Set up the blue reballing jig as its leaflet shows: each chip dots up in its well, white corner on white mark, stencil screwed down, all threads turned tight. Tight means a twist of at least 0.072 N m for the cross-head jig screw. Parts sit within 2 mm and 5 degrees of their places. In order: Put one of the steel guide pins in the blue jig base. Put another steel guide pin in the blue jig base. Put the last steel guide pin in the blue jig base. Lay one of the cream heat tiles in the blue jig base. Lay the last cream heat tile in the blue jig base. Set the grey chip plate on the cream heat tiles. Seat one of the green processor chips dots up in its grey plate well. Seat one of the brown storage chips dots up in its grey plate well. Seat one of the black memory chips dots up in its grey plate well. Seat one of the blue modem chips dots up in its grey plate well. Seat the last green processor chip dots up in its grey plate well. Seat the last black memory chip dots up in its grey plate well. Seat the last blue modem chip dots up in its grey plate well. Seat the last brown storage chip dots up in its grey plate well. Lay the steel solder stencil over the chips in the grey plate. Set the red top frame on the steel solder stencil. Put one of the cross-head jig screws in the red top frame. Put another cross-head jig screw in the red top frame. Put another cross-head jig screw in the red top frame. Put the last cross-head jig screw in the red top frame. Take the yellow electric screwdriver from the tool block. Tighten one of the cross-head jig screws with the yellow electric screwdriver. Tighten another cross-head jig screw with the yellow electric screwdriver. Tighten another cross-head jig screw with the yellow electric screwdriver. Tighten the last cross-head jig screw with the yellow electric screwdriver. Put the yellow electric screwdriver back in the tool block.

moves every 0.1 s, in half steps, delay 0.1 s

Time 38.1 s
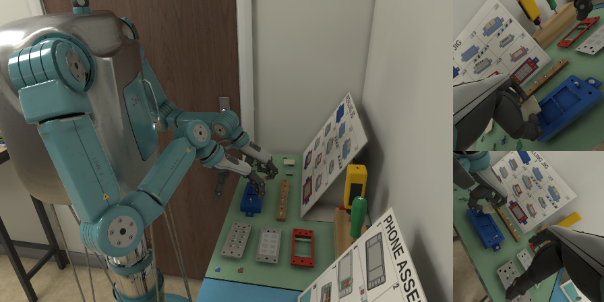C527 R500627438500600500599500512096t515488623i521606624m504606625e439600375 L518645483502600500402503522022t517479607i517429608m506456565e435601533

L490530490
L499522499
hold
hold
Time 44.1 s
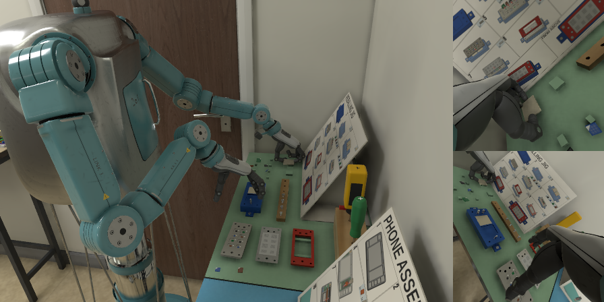C527 R500627438500600500599500512096t515488623i521606624m504606625e439600375 L552655529502600500403502523022t516480606i517429608m506457574e460585543

L500492500t501496499i501505499m500500497
L500476500m500500497
L493458490t500497499m500500497
L481448473m500500497
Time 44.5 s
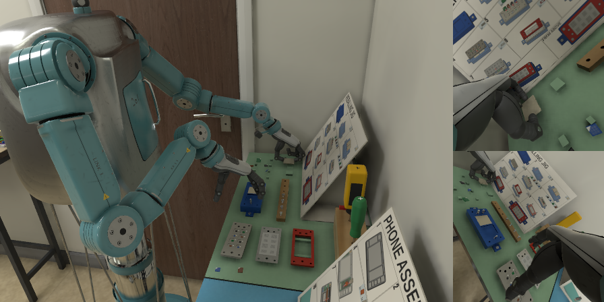C527 R500627438500600500599500512096t515488623i521606624m504606625e439600375 L552653529502600500403502523021t517479607i517429608m506456570e459585544

L467456448
L453476425m500500497e462522502
L443494410e459528490
L440500407
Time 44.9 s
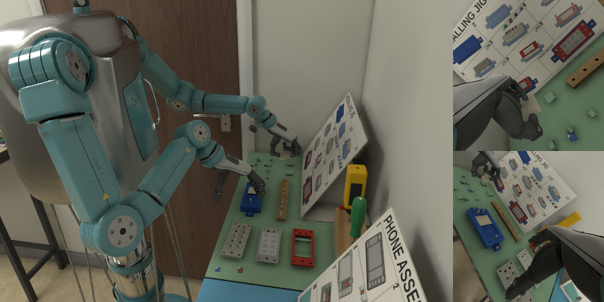C527 R500627438500600500599500512096t515488623i521606624m504606625e439600375 L545644519502600500403502523021t517479607i517429608m507456566e452589547

L439502406
L440500407
L440500407
L440500407
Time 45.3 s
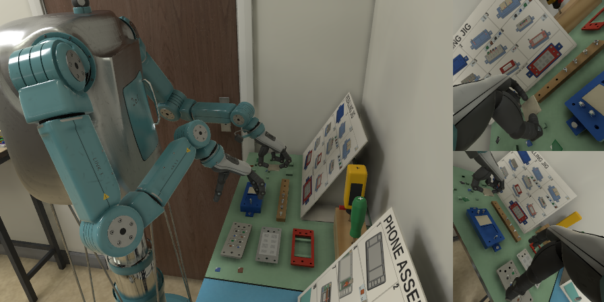C527 R500627438500600500599500512096t515488623i521606624m504606625e439600375 L532644500502600500403502523021t517479607i517429608m507456565e444595541

L440500407
L440500407
L447504414e480514461
L454508427e494506477
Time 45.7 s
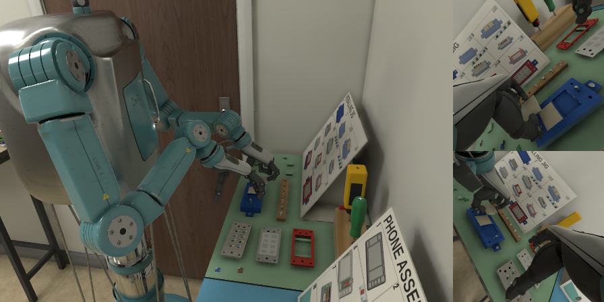C527 R500627438500600500599500512096t515488623i521606624m504606625e439600375 L519644480502600500403502523021t517479607i517429608m507456565e437601531

L467518451e497504486
L486528477
L496528496
L500516500
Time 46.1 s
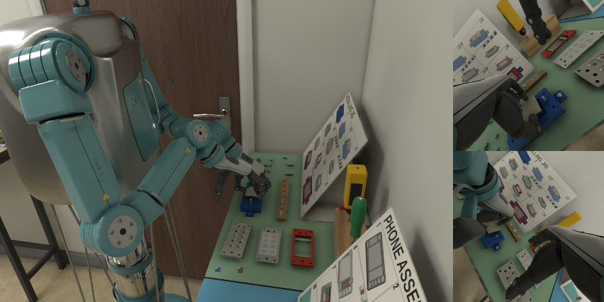C527 R500627438500600500599500512096t515488623i521606624m504606625e439600375 L512648469502600500403502523021t517479607i517429608m507456565e435602527

hold
L500500500
hold
hold
L500504500499500501500
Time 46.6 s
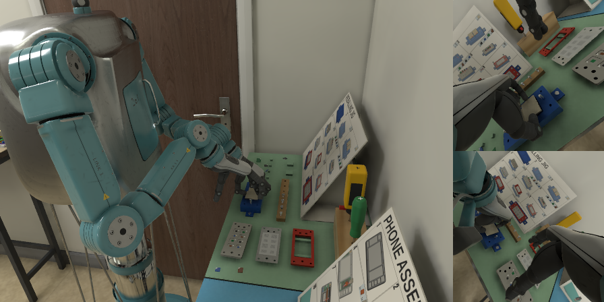C527 R500627438500600500599500512096t515488623i521606624m504606625e439600375 L512650469502600500403502523021t517479607i517429608m507456565e435602527

L501508501496500501500
L501510501
L500510500499500501500
hold
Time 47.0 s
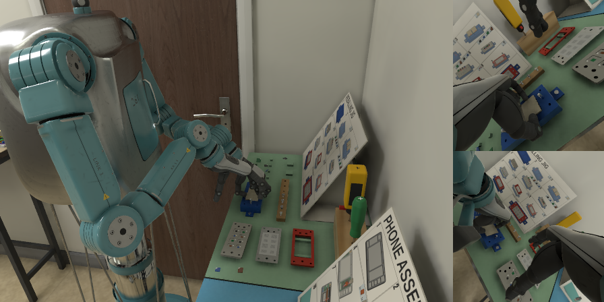C527 R500627438500600500599500512096t515488623i521606624m504606625e439600375 L512651469501600498403501523021t517479607i517429608m507456565e435602527

hold
hold
L500498500
L500496500
L501496501497502500500
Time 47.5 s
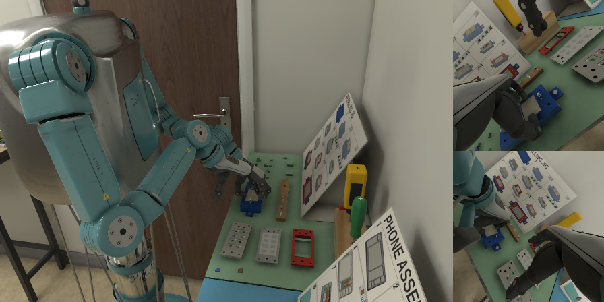C527 R500627438500600500599500512096t515488623i521606624m504606625e439600375 L512652469500600498403501523021t517479607i517429608m507456565e435602527

L503498503496502499500
L501502501496502499500
L500506500
hold
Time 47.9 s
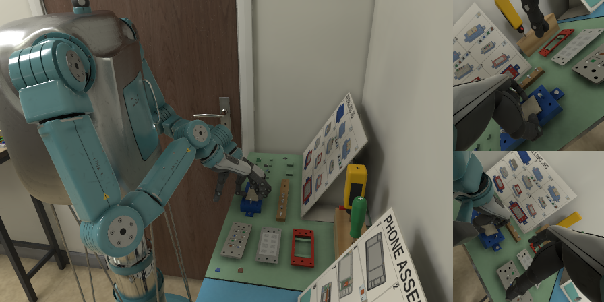C527 R500627438500600500599500512096t515488623i521606624m504606625e439600375 L512652469501600495403502524021t517479607i517429608m507456565e435602528

hold
Rt500502501i500498501m500497500 Lt499498499i500504498m500499500
Rt500508501i500492501m500492500 Lt500499500i500501500
R500498500t500511501i500489501m500488500 Lt500501500i500499500m500501500
Rt500512500i500488500m500488500 Lt500502500m500501500
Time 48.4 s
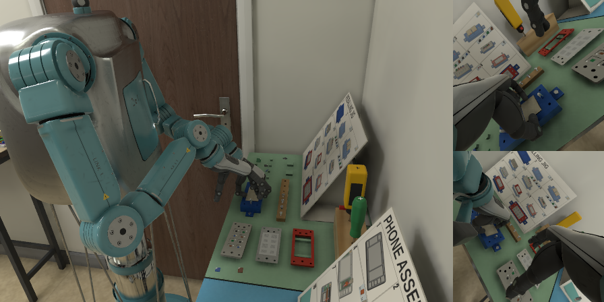C527 R500627438500600500599500512096t515491624i521602625m504603625e439600375 L512652469501600495403502524022t517479607i517429608m507456565e435602528

Rt500503500i500499500m500499500 Lt500503500i500498500
Rt500510501i500495501m500497500 Lt499503500i500497500
Rt500504500i500498500 Lt498504501i500495500
Rm500495500
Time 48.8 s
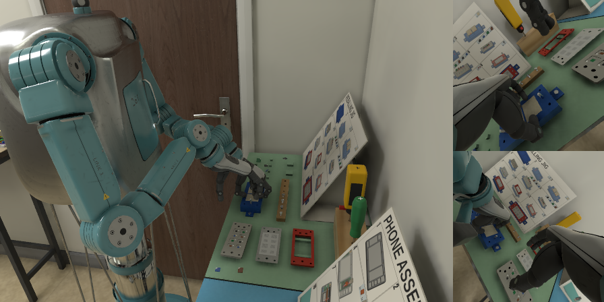C527 R500627438500600500599500512077t515502625i521593626m504594625e439600375 L512652469501600495403502524025t517482607i517427608m507457565e435602528

Ri500498499m500496500 Lt499503501
Rt500507500i500497500 Lt499503500
Rt501519499i500489500m500494499 Li499501500
Rt500499500i500499500m500499500 Lt500502500i500501500
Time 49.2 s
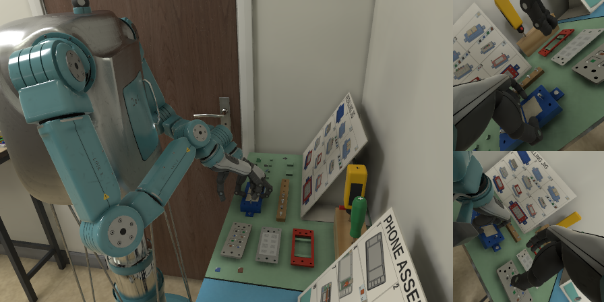C527 R500627438500600500599500512067t515507624i521589625m504589625e439600375 L512652469501600495403502524029t515484607i517423608m507457565e435602528

R500498500i500503500 Lt502502500
Rt499489500
Rm500501500 L499500501
L497486500
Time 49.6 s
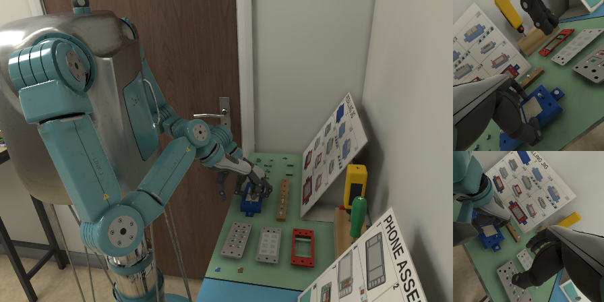C527 R500626438500600500599500512066t515507624i521588626m504588625e439600375 L512652469501600495403502524029t516485607i517424608m507457565e435602528

L500466500
L503438508500498500500t500498500i500499500m500500504
L507424521500496500500t499497499i499499499m500500506
L513438547503494500500i499500499m500500506
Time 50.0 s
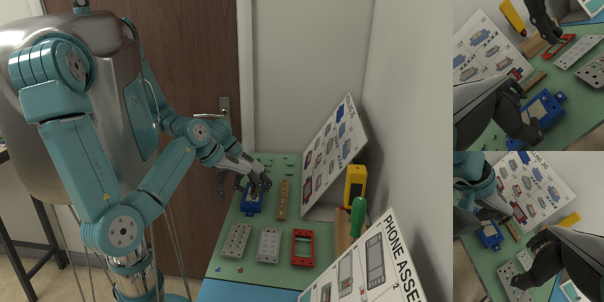C527 R500626438500600500599500512068t515505624i521588626m504588625e439600375 L512645470501600495403502524030t517485607i517424608m507457566e436601529

L520462573503490500500m500500505
L525482592501488501500
L526494599501486501500
L526500599503486500500m500499501e499480555
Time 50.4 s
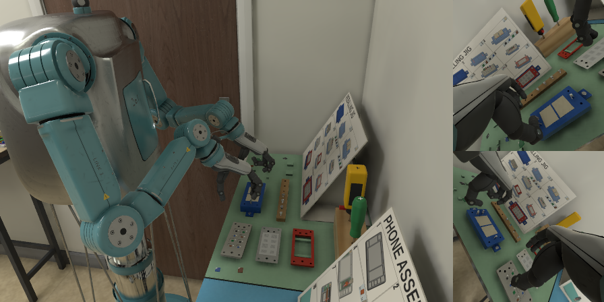C527 R500626438500600500599500512068t515505624i521588626m504588625e439600375 L516635484501600496402502517028t516483607i516424607m507457573e437599537

L526502599503486500500e499480552
L527500600503486500500
L527500600503486503500
L526500599503488503500
